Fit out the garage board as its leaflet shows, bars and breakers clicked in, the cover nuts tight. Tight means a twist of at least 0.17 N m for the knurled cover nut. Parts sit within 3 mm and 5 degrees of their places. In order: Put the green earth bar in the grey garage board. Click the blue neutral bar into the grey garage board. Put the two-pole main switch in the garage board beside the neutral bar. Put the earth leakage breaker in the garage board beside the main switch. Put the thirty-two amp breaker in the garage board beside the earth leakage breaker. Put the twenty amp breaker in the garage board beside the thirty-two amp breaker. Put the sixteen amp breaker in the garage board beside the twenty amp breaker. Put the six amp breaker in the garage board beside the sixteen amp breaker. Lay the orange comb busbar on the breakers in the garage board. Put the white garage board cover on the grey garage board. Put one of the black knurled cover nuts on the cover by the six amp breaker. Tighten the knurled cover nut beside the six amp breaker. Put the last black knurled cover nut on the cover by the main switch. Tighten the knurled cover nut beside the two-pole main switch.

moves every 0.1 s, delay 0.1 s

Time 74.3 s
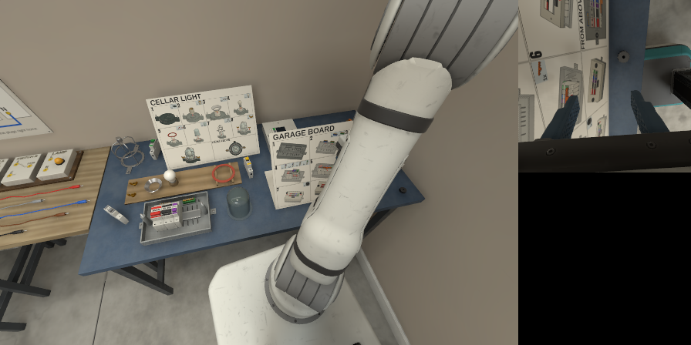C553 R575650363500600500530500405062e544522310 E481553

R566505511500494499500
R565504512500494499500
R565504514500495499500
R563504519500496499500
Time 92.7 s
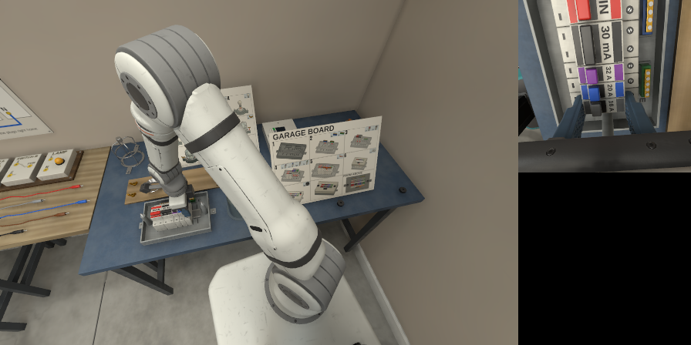C553 R436676342500600500478500598044e473538315 E481553

hold
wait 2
R501500500500500500510
hold
hold
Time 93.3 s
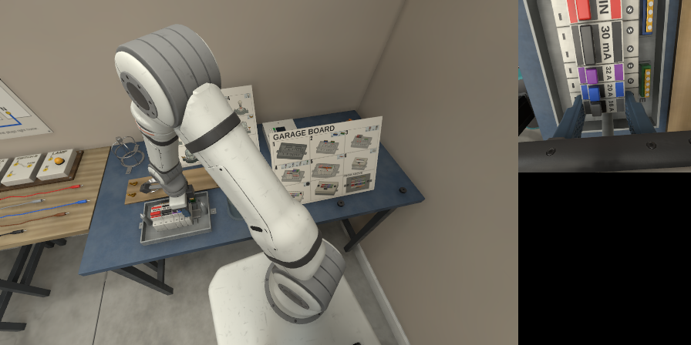C553 R436677342500600500478500598050e473538315 E481553

hold
hold
hold
R500492500
R500483500
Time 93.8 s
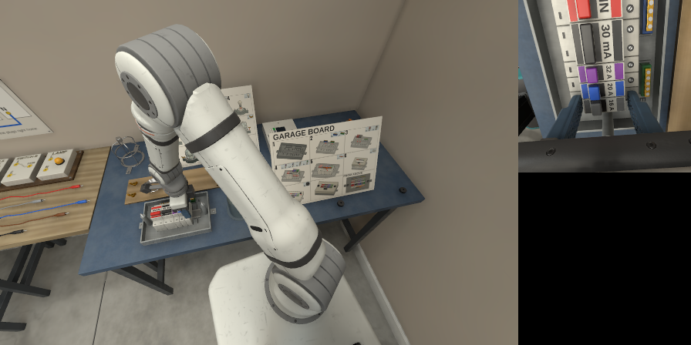C553 R437676342500600500478500598054e474537314 E481553

R502469500500501500500
R508459503500503500500
R527460509500508500500
R547468514500513500500
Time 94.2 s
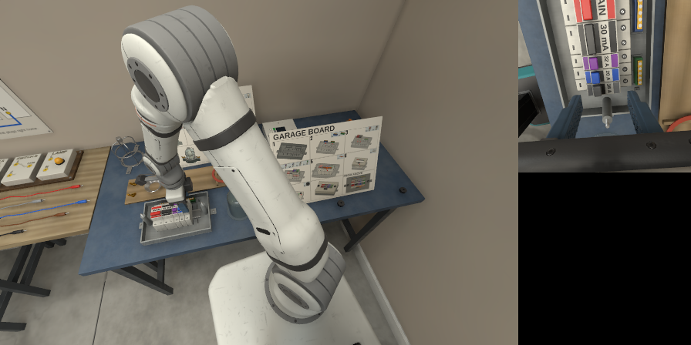C553 R439662343500600500481500598054e486528308 E481553

R558478516500516499500
R561485515500518499500
R562489514500520499500
R563491513500522500500
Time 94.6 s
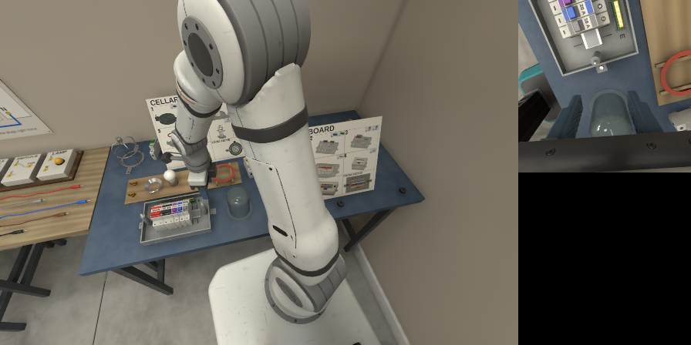C553 R461653349500600500503500600054e499522306 E481553

R563493511500523500500
R563495509500524499500
R564496507500525499500
R564496505500524499500
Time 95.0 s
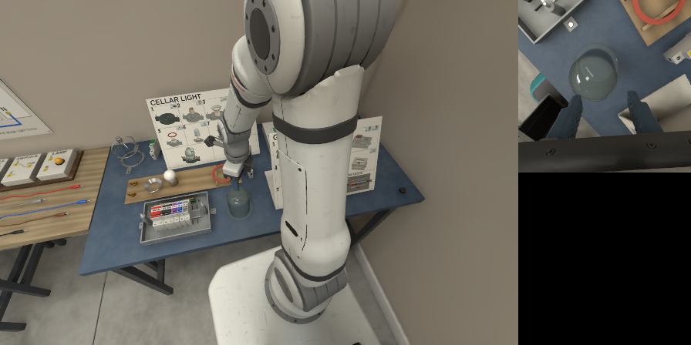C553 R488650353499600499536501593054e513519302 E481553

R564497503500524499500
R564498502500524498500
R565498501500523498500
R566498499500521499500
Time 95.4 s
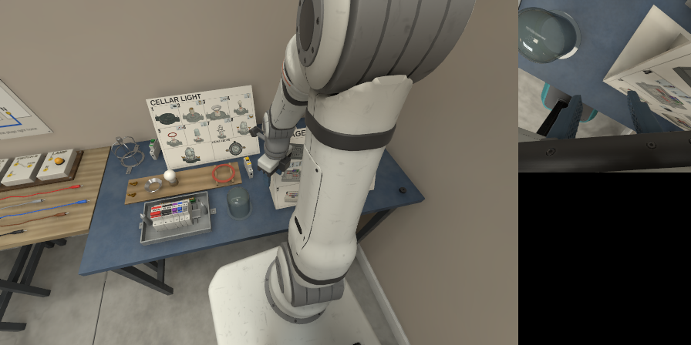C553 R516649355499600500567501574054e522517298 E481553

R566499496500519499500
R563500495500517499500
R551500496500513499500
R539500496500509499500
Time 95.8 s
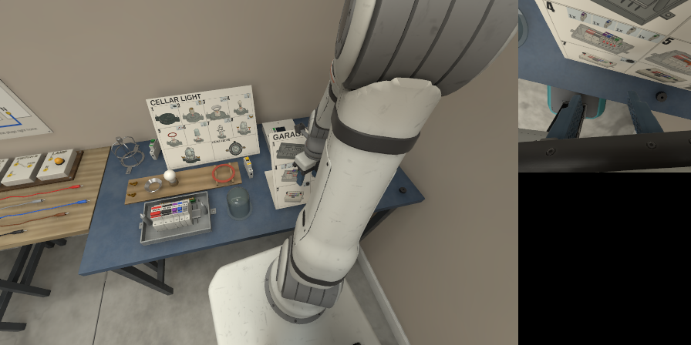C553 R543648353499600500586501551054e530517297 E481553

R531500496500506498500
R526501497500505499500
R516501498
hold
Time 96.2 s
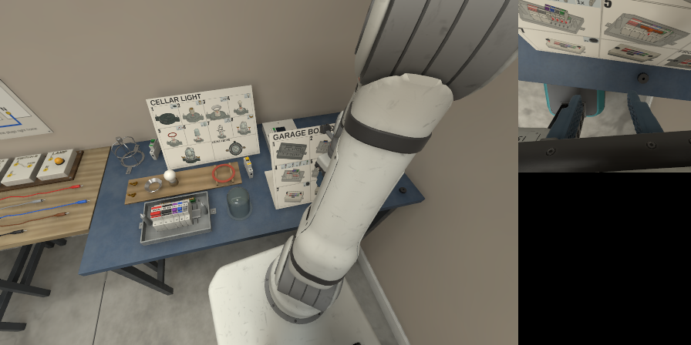C553 R558648352499600500591501541054e535517298 E481553

hold
R500500501500500499500
hold
hold
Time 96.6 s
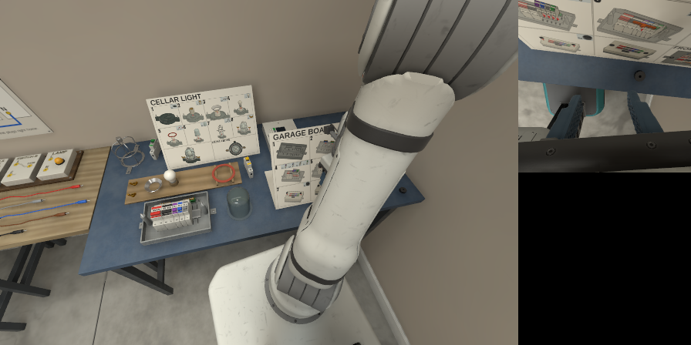C553 R559648352500600500591500541054e535517299 E481553

B500500501
B498500507
B494500520
R500499499 B490500537
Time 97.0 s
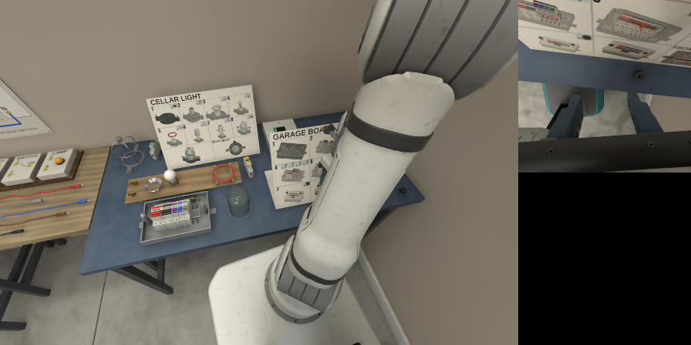C553 R559648352500600500591500541054e535518298 E481553

B486500553
R499500500 B483500569
B481499583
R499500500 B479499594
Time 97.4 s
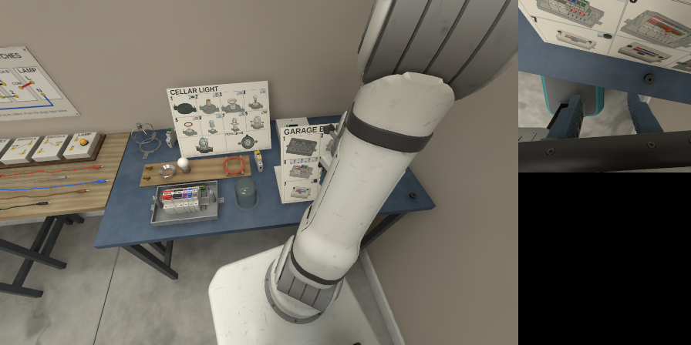C553 R559648352500600500591500541054e535517299 E481553

R499500500500499500500 B478499604
B477498608
B479499609
B481499606
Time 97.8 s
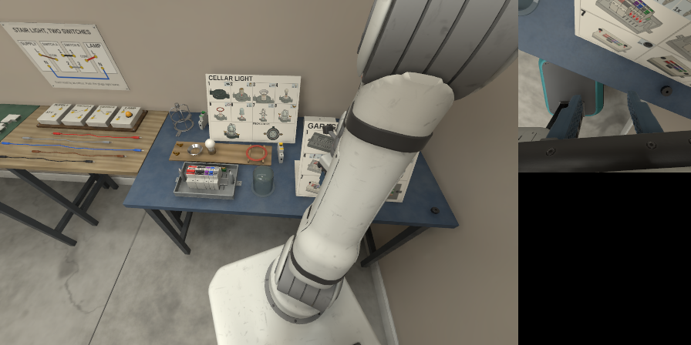C553 R558648352500600500591500542054e534518299 E481553

B482497598
B484496585
B489499566
B493498548
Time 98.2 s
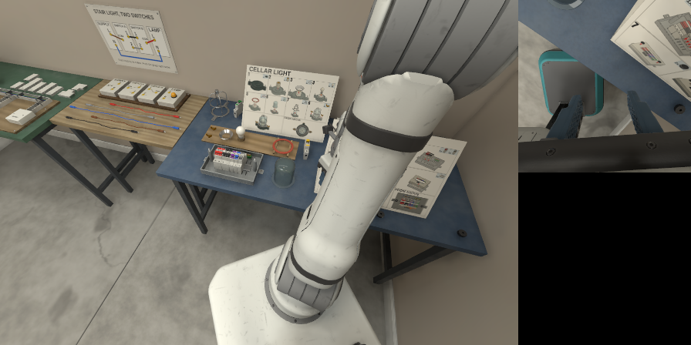C553 R558648352500600500591500542054e534518300 E481553

R501500500 B497496529
R504500499 B502497520
R500500501500501500500 B508497521
B516497529
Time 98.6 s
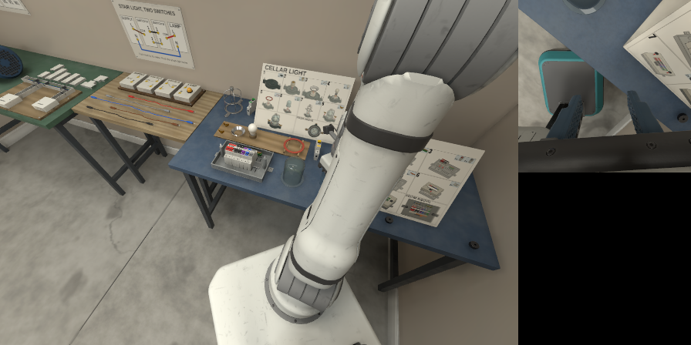C553 R559648352501600500591500541054e535517298 E481553

B523497541
R499501501 B529498556
B535499570
R499500500 B541501582
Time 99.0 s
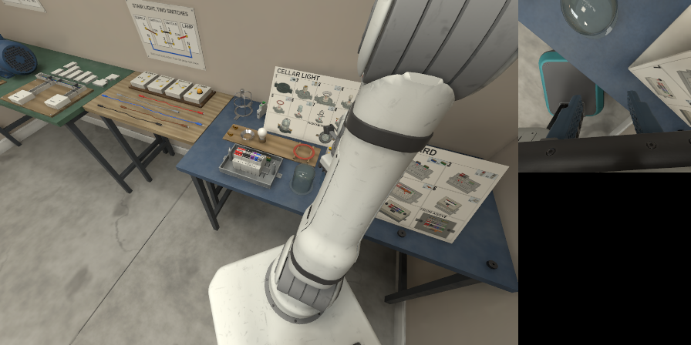C553 R559648352500600500591500541054e534517299 E481553

B546502593
R499500501500499500500 B549504601
B552505605
B554508608
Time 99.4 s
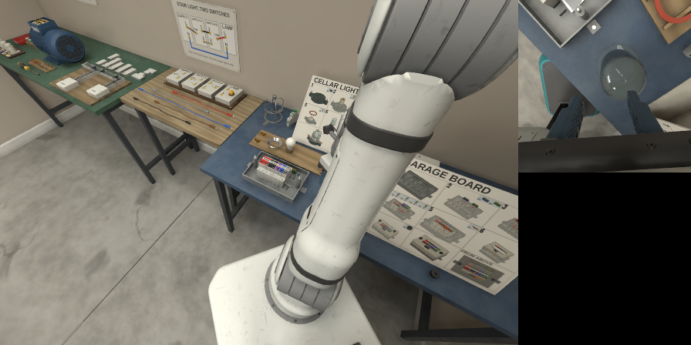C553 R559648352500600500591500542054e536517296 E481553

R498500500 B555509608
B553510606
B553513599
B551515585
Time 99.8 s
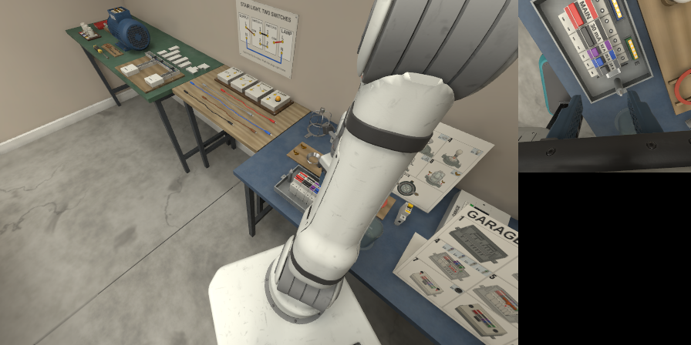C553 R558648352500600500591500542054e533518299 E481553

B545512571
B540513556
B536517535
R497500501 B528516529
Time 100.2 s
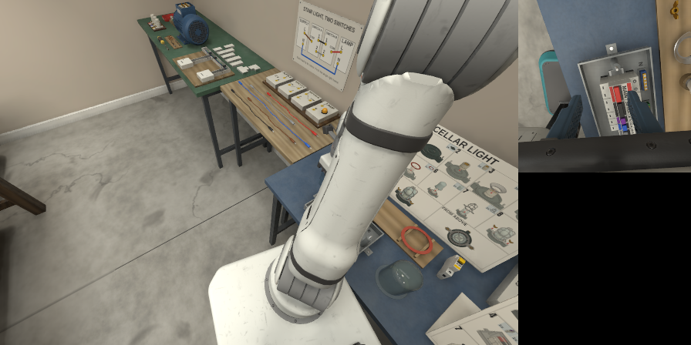C553 R558648352500600500591500542054e535518296 E481553

B520516521
B513518509
R498500500500501500500 B506519501
hold
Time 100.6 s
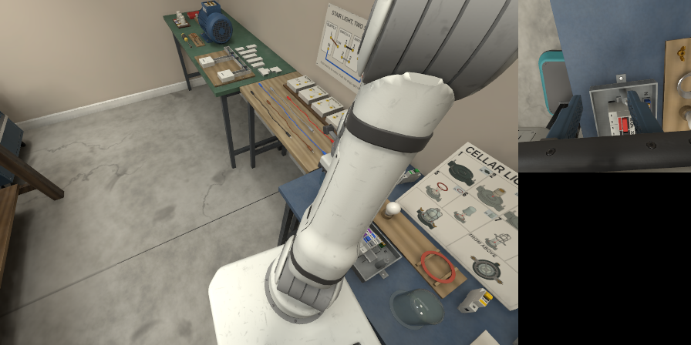C553 R559648351501600500591500542054e535517297 E481553

hold
hold
hold
hold
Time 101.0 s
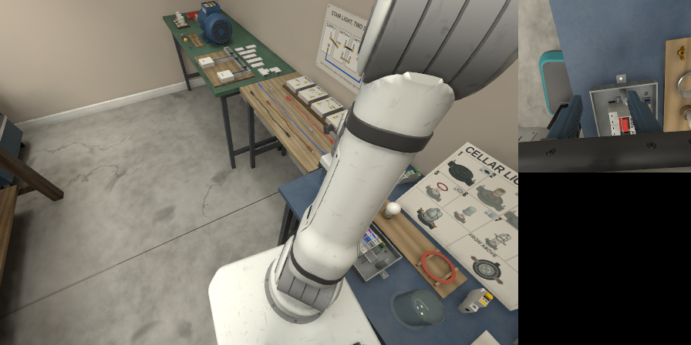C553 R559648352500600500591500541054e535517298 E481553

hold
hold
hold
R509500503500505500500 B500500500
R519500506500511500500
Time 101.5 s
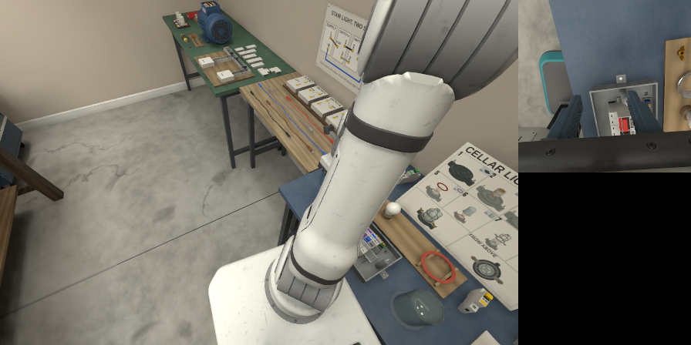C553 R559648352500600500592500540054e535518299 E481553

R525501509500515500500
R529500509500518500505
R535500510499525499500
R540501513498532499508
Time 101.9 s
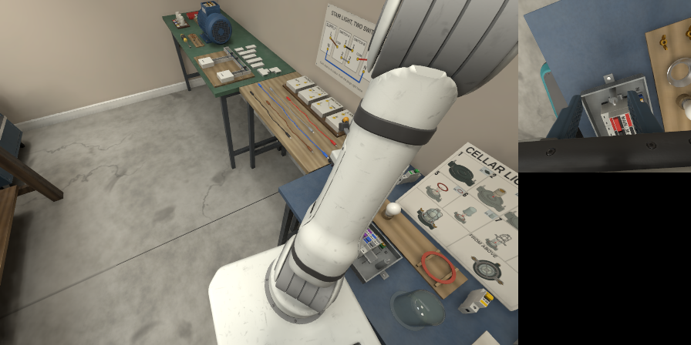C553 R571648356500600500599500516054e541520305 E481553

R541501513497536499500
R539501512496538498500
R537501512496539496500
R536502512496539496500
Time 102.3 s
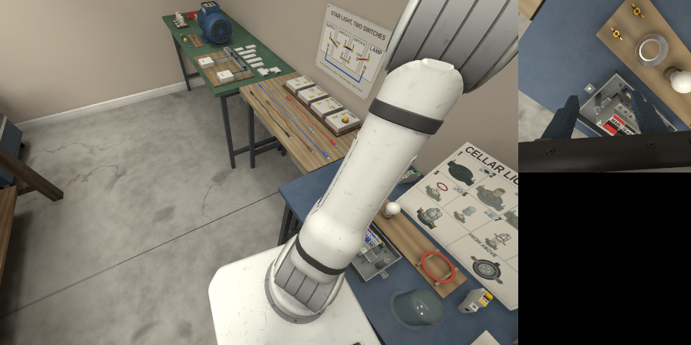C553 R588648361501600494592497461062e551525313 E481553

R535502510496540495500
R534502509496540494500
R533502510497540494500
R533502510497540493500
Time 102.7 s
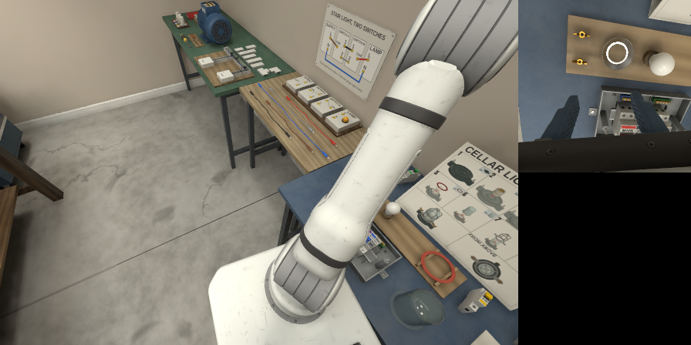C553 R602649365503599488560488421062e557530318 E481553

R534502510497539492500
R533503510497539492500
R533503510498539492500
R534504511499539491500
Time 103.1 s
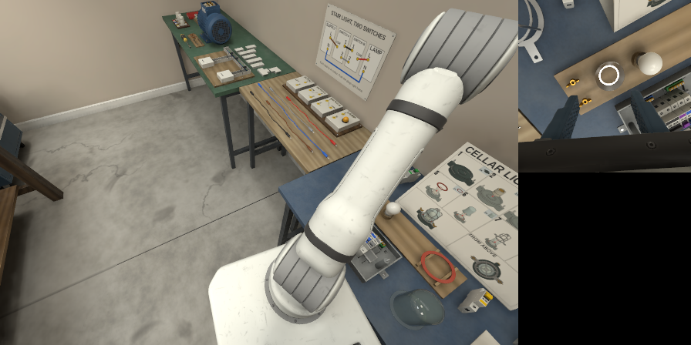C553 R616650370504598481503481402062e566537325 E481553

R535505511500539491500
R535506511500539491500
R536507512501538491500
R538508513502537490500
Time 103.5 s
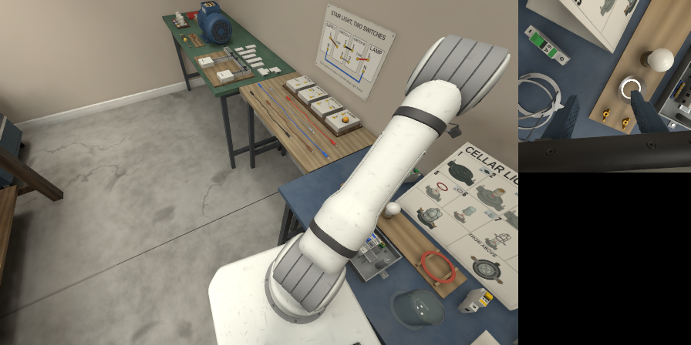C553 R632652375504597477445483418062e575547330 E481553

R539511513502536491500
R539514513502533492500
R533519511501527493500
R524521508501520495500
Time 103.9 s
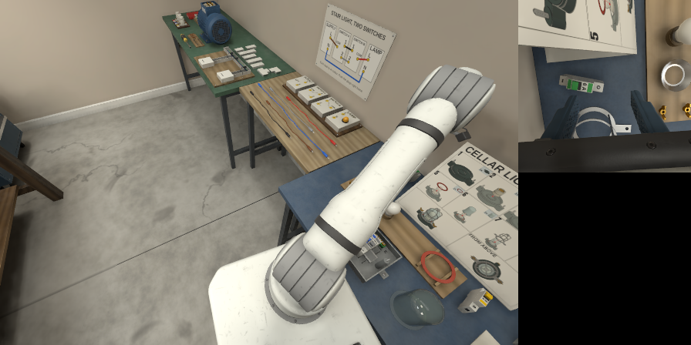C553 R650658381504597477407495463062e588565336 E481553

R514518504501512496500
R506513502501506498500
R501507501
hold
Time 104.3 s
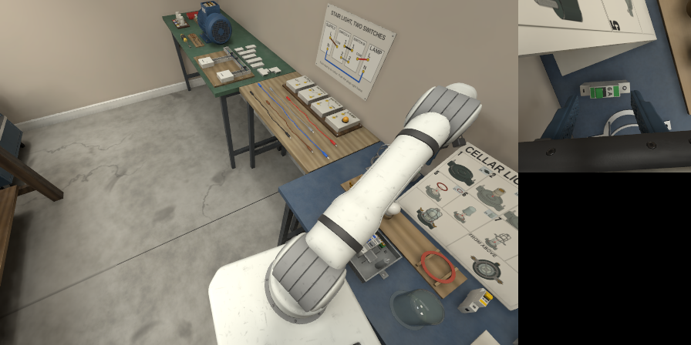C553 R656664383505597477402500479062e591571338 E481553

hold
hold
hold
hold
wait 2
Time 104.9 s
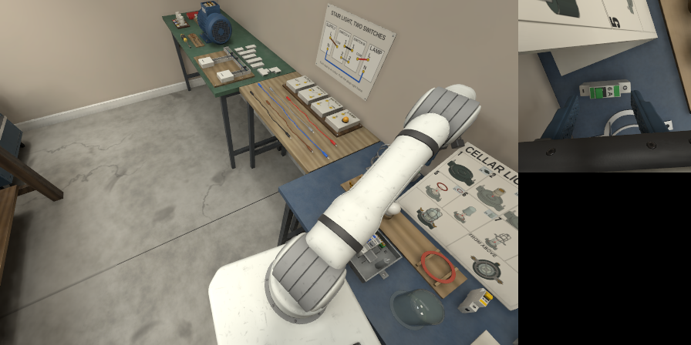C553 R656665383505597477402500479062e591571338 E481553

R499499500
hold
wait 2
R500506500
R500512500
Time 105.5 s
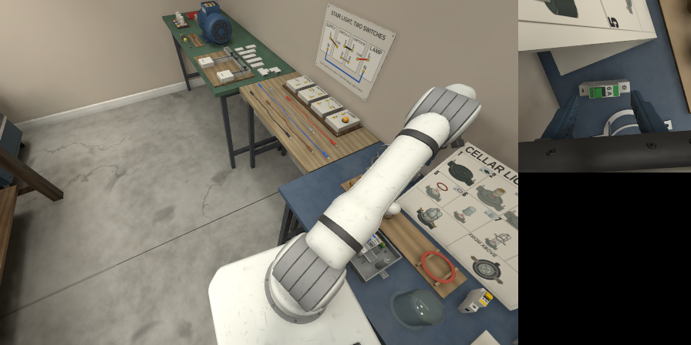C553 R655665383505597477402500479062e591571338 E481553

R501520500
R501524499500501500500
R500522499
R500516500500500499471
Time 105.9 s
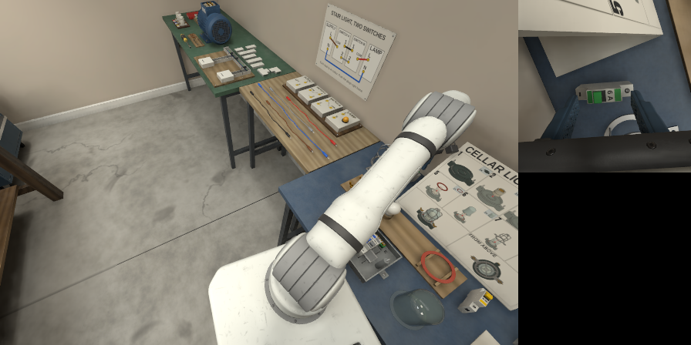C553 R656673383504597477402499479062e592575339 E481553

R500508500
R500503500500500500500
hold
hold
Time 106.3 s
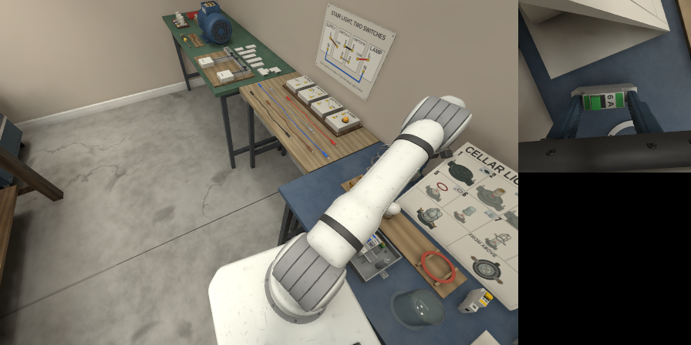C553 R656677383505597477402500479045e593578340 E481553

R500499500
hold
hold
R500492500
R499483500500499500500
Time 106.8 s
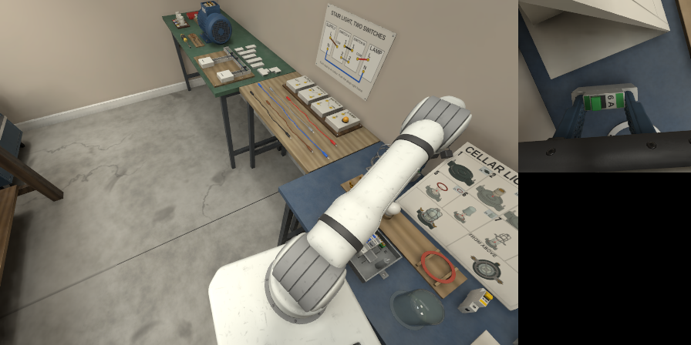C553 R656677383505597477402500479044e593577340 E481553

R495470500500498501500
R488460499500496501500
R474454499499494501500
R459456498499493502500
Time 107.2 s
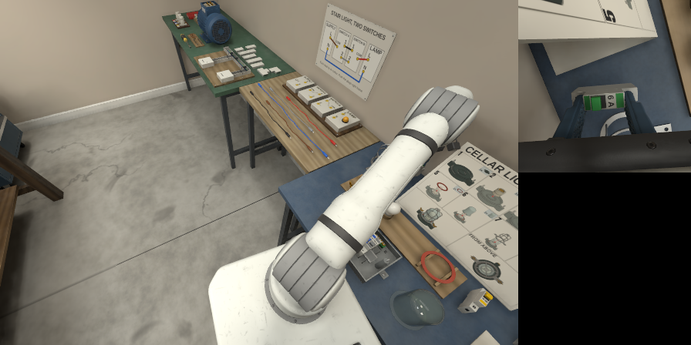C553 R652663382505597477403499475044e587564337 E481553

R448465500500491503500
R442476501502490503500
R438486504503490503500
R436492507505489504500
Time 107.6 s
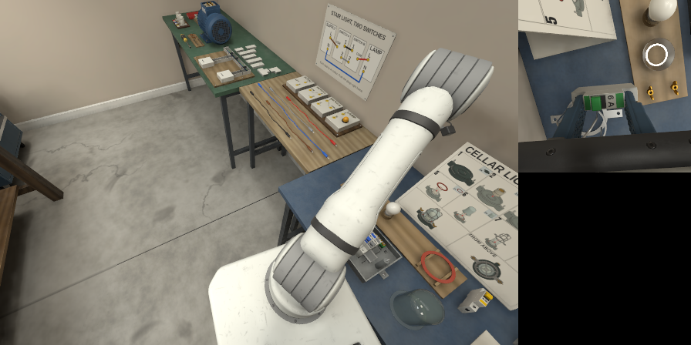C553 R632650382505598479407497464044e575550334 E481553

R436496510506488504500
R436498511507488504500
R436500514507487504500
R437500517507487504500
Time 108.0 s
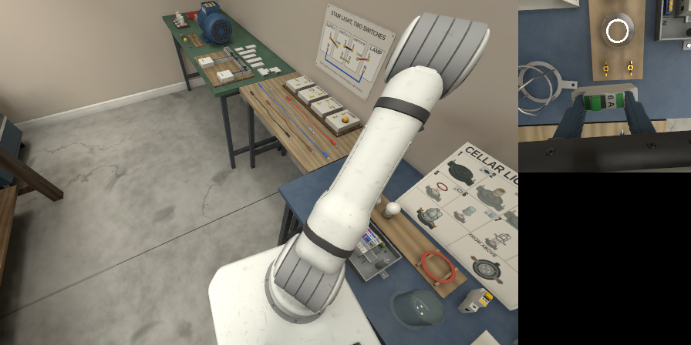C553 R605648386503599488415496448044e560538330 E481553

R438500519507487503500
R438500521506487502500
R439500523504487502500
R440501525502487501500
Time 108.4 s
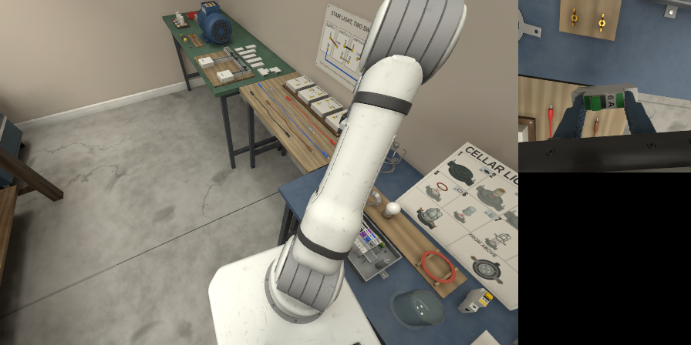C553 R577648394501600498427499432044e548532329 E481553

R441500528501487501500
R442500530500488501500
R443500532500489501500
R444500534501490500500
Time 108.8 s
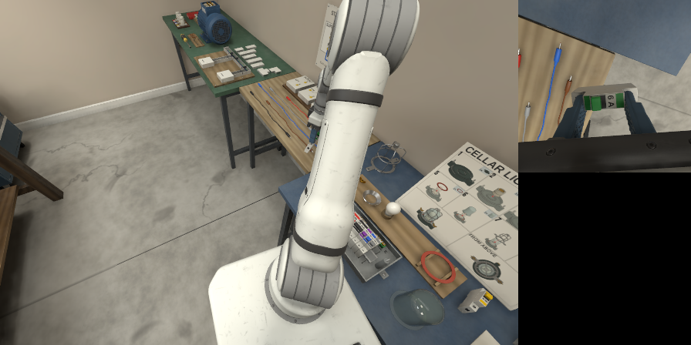C553 R549648407500600499443500418044e534535336 E481553

R446500535501491500500
R449500535500492501500
R457500532500493501500
R466500527500495500500
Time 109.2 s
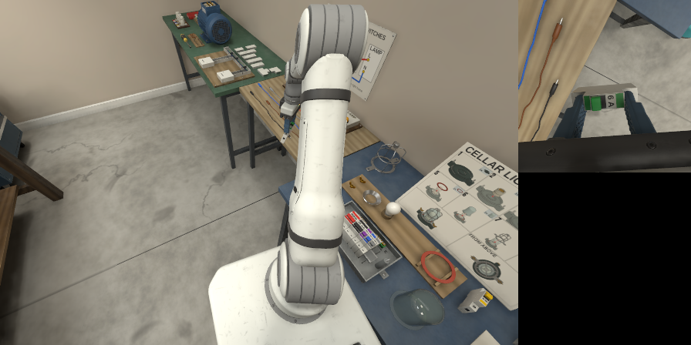C553 R526648422500600500455500411044e524541345 E481553

R477500518
R486500511501499501500
R494499506501499501500
hold
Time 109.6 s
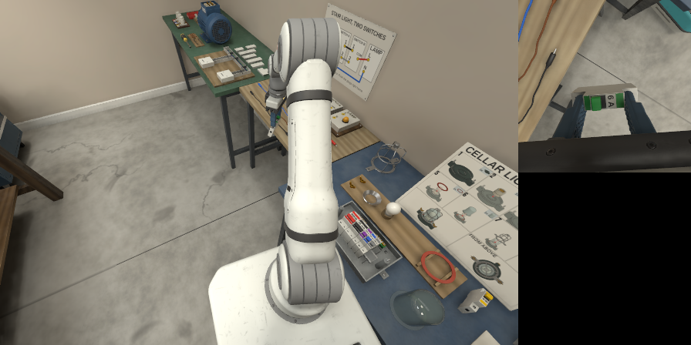C553 R517648429500600500458500409044e521545348 E481553

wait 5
R500499499
hold
hold
hold
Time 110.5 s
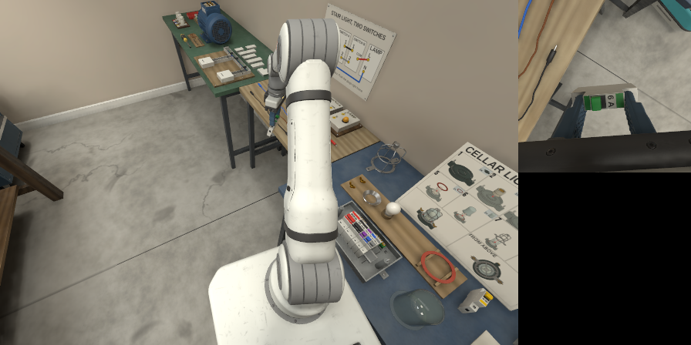C553 R517648429500600500458500409044e521545348 E481553

B498500501
B491500504
R501499499 B482500508
B473500513
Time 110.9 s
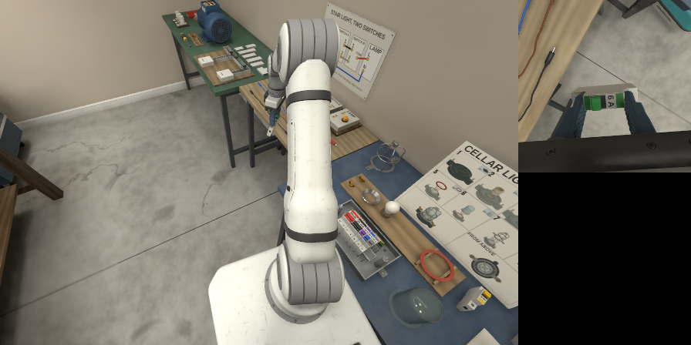C553 R517649429500600500458500409044e521545348 E481553

B464499519
B457499525
R499499498 B451499529
B446499532
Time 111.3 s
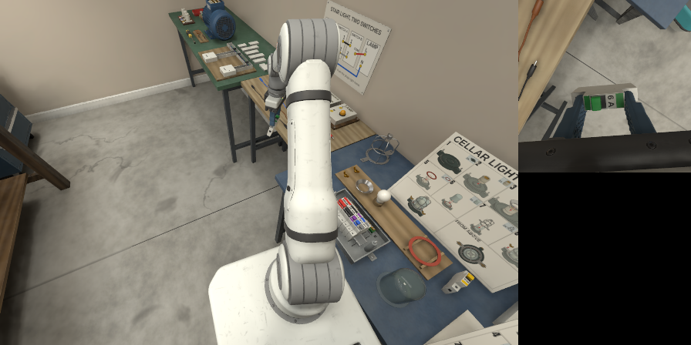C553 R517649429500600500458500409044e521545348 E481553

B442499536
B441499538
R500499500 B441499540
B443499541
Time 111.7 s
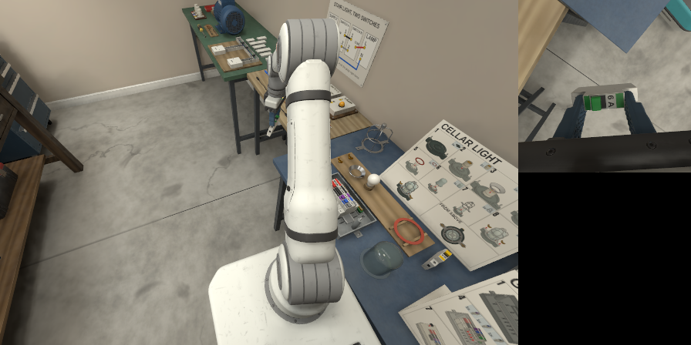C553 R516648429500600500458500409044e521545349 E481553

B447498541
R500500500 B452498540
B459498537
B466498532
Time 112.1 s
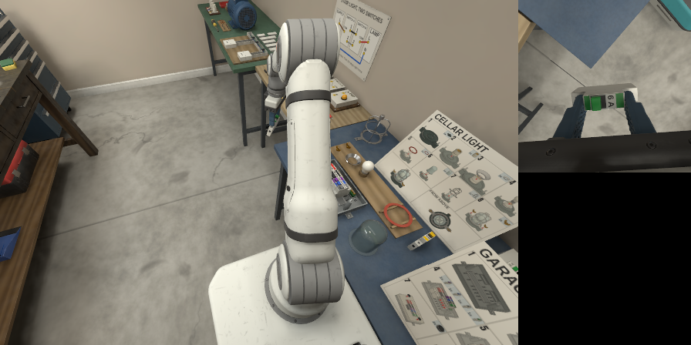C553 R516648429500600500458500409044e521545349 E481553

B474498528
B484498522
R500500501 B493498516
R501501502 B493498507
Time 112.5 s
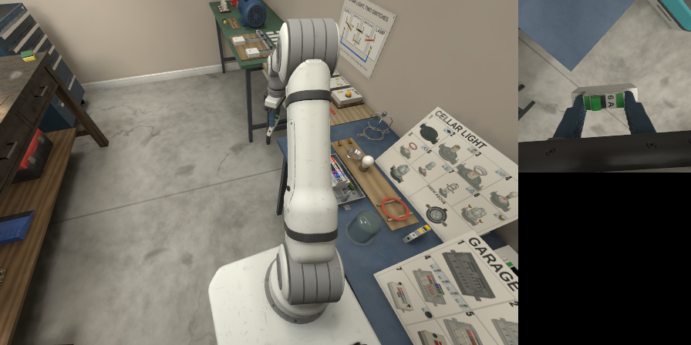C553 R516648429500600500458500409044e521545349 E481553

B485498496
B474499483
B465499469
R502499499 B457500456
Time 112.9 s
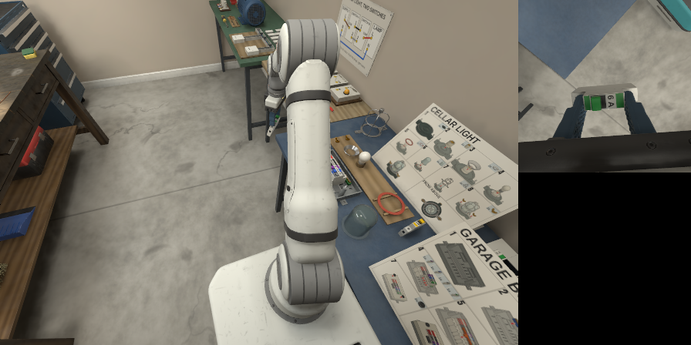C553 R517649429500600500458500409044e520545350 E481553

B450500446
B445501439
R500498498 B443500435
B444500430
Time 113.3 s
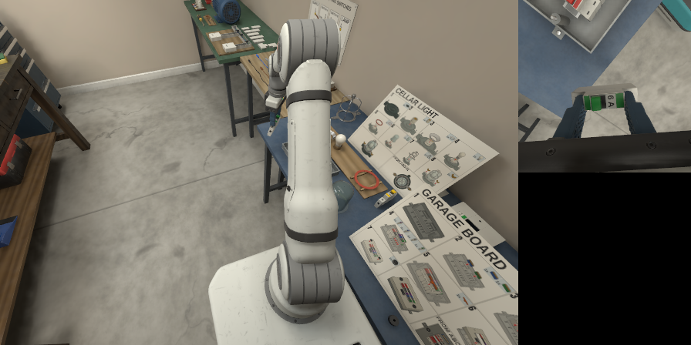C553 R517648429500600500458500409044e519545352 E481553

R501500500 B447501427
B451501427
B457502430
B465501437
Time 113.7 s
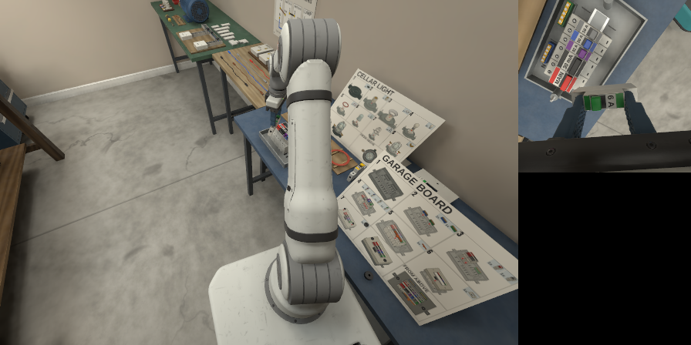C553 R517648429500600500458500409044e519545351 E481553

R499500501 B475501447
B486501459
hold
R498500501
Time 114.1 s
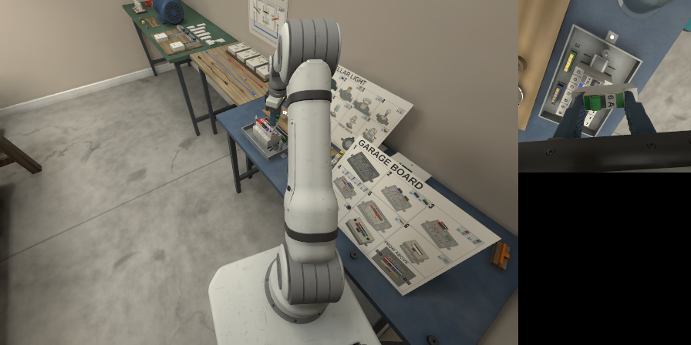C553 R517648429500600500458500409044e520545349 E481553

R498500500
R499499499
hold
R500499499
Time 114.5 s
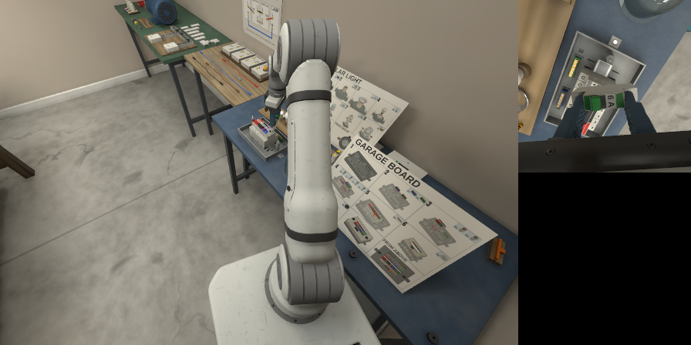C553 R517648429500600500458500409044e521545348 E481553

hold
hold
B500500500
E486500
E459499
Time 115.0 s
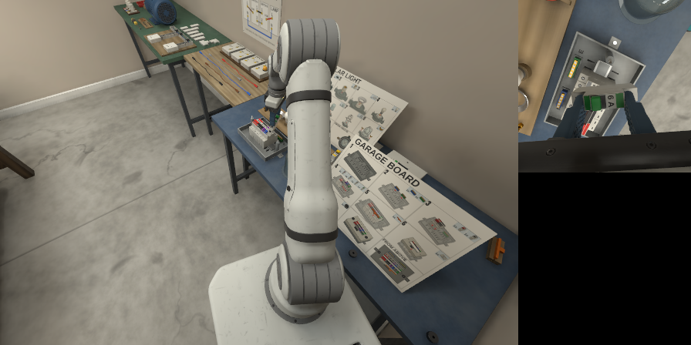C553 R516648429500600500459500409044e521545348 E481553

E425498
E395496
E379496
E379496
